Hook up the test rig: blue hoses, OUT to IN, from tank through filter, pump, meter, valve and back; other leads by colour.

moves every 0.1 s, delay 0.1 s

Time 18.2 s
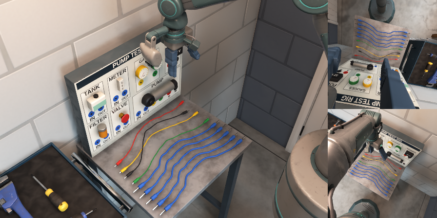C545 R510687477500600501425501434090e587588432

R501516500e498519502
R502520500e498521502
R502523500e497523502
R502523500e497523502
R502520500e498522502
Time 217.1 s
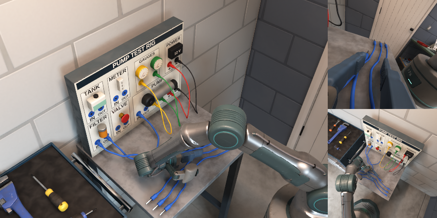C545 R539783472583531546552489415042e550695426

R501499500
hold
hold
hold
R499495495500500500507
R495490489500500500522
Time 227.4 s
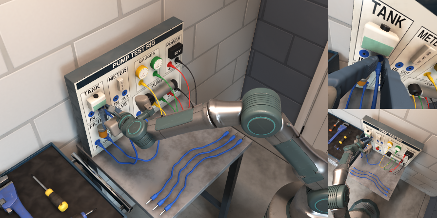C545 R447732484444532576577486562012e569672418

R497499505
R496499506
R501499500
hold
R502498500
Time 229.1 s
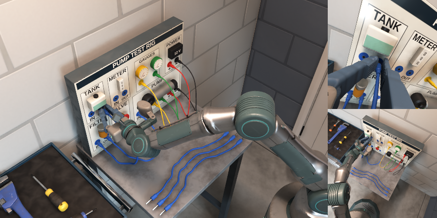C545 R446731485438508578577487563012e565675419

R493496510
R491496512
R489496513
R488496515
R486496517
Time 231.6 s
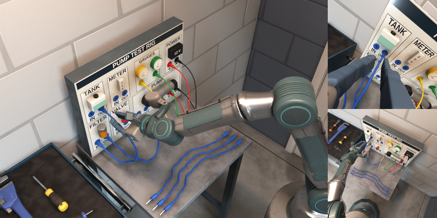C545 R460728468428538558550471582019e589658415

R520518472495475487500
R519525473495474489500
R518531475495475490500
R516534476494475491500
R515536476493474494500
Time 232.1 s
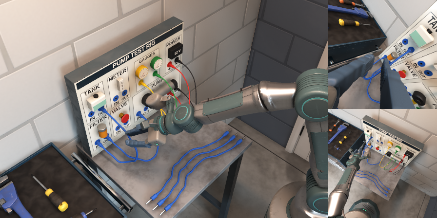C545 R470738453422559519501471596022e600653416

R516536476492474496500
R516535476491476501500
R516535476490477505500
R516535476489478509500
R516535475488479512503
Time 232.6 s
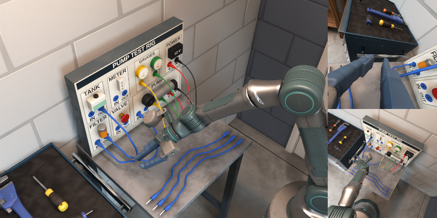C545 R478758440425561474457485589022e593658425

R516535476487482514500
R515533479487486514514
R511530486490492511500
R507525492494496507506
R504518495
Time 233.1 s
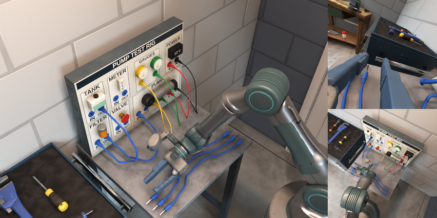C545 R485778428426533442436489576040e573675442

R502511498
R502504500500499500500
R501500500
R501499500
hold
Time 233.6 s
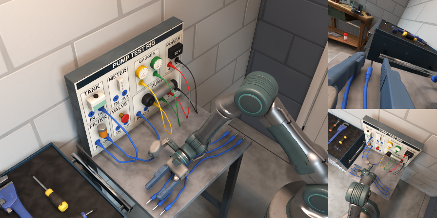C545 R486782427426531440435489575042e571678444

hold
R502499499500500500475
R503501498
R504502497
R504502497
R504502497
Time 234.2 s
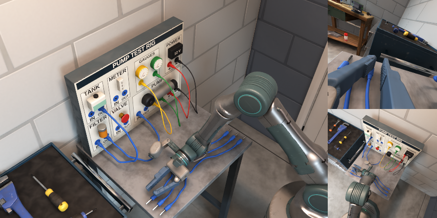C545 R487784427426531440434489575017e571678443

R504503497
R504504498
R503504498
R502504499
R501504499
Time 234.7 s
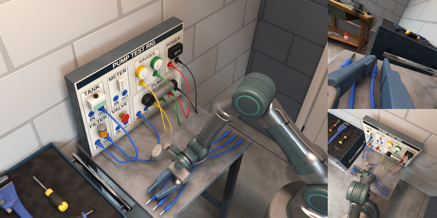C545 R488786425426531440435489575017e570680444

R501504500
R501504501
R501504501
R501504501
R501503500
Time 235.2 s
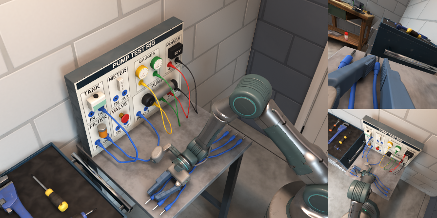C545 R488789426426531440434489575017e568682445

R501502500
hold
R501502500501500500483
hold
R501499500500500500500
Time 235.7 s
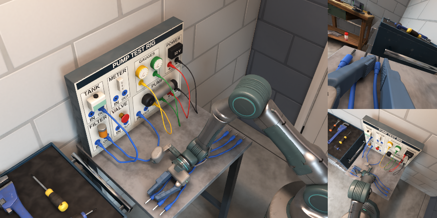C545 R488790425427531440434489575015e567683445

hold
hold
hold
hold
hold
R501500500
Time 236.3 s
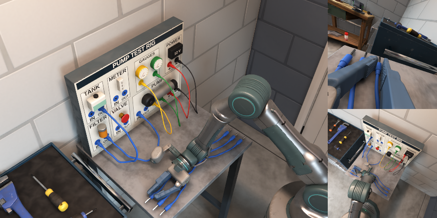C545 R488790426426531440434489575013e567683445

hold
R501501500
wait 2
R501496500
R501489501500501500500
R502475506500506501500
R504465514500512500500
R508467529500517498500
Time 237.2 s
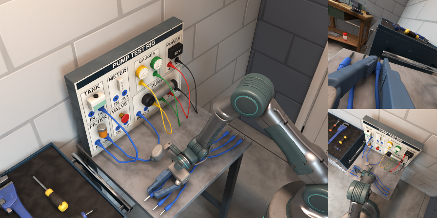C545 R488783428423531444439489579013e574675442

R510476544499521497500
R511483552498522497500
R509487553498522498500
R504488553499521498500
R497489553498520498500
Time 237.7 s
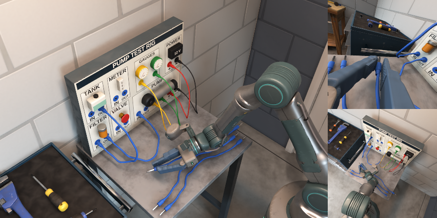C545 R492773449410533473469494595013e585667442

R487491550497517496500
R480495543495513493500
R482499530493510488500
R488502519493508484500
R494502511494506484500
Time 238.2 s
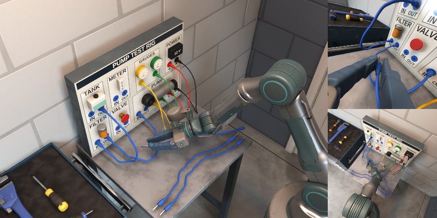C545 R485770474410543495496504600013e588666442

R497502508496504485500
R498502507498505486500
R498502507500507486500
R497503508502511487500
R496503511505516489500
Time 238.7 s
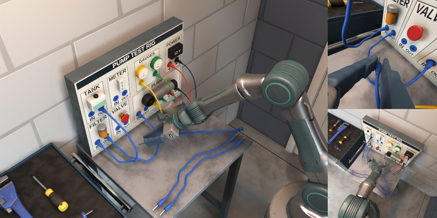C545 R483772479425566500509510599013e588664438

R495502513509519492500
R495502514511522495500
R495503515512523497500
R495503516513524499500
R495501515514521503500
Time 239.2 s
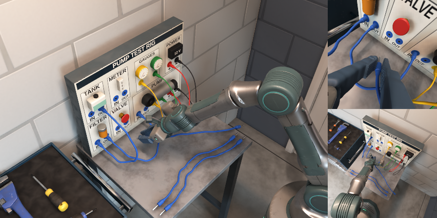C545 R479774486441572536544492589013e582665431

R496500512514517506500
R497499510511512510500
R497499508509508513500
R496498508507505516500
R494498507506502518500
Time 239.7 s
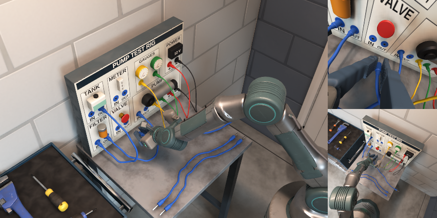C545 R476774494446551567570484569013e571672428

R491499510505501517500
R488498514503501514500
R490498512502501508500
R494498508
hold
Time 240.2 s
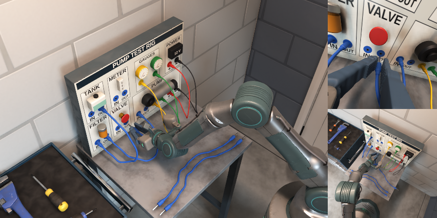C545 R470774499437533570574496567013e566678432

hold
hold
hold
hold
R501498502
R499498503
